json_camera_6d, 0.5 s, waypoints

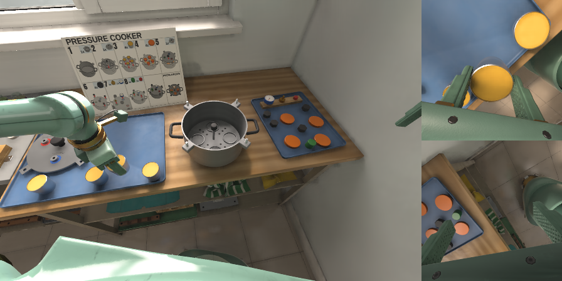R 442 5 350, -1 58 81, -13 80 -58, 110. L -276 68 488, 1 57 82, 63 63 -45, 52. Base. Head 8 54. Camera 1315, 0 -59 -81
{"right": {"position": [0.442, 0.005, 0.350], "rotation": [0.991, 0.112, -0.073, -0.133, 0.805, -0.578], "gripper": 0.110}, "left": {"position": [-0.276, 0.068, 0.488], "rotation": [0.779, -0.520, 0.350, 0.627, 0.635, -0.452], "gripper": 0.052}, "base": [0.000, 0.000, 0.000], "head": [0.141, 0.944]}

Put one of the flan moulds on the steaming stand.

{"right": {"position": [0.443, 0.005, 0.351], "rotation": [0.991, 0.112, -0.073, -0.133, 0.805, -0.579], "gripper": 0.110}, "left": {"position": [-0.187, -0.004, 0.451], "rotation": [0.871, -0.404, 0.281, 0.492, 0.709, -0.506], "gripper": 0.042}, "base": [0.000, 0.000, 0.000], "head": [0.140, 0.944]}
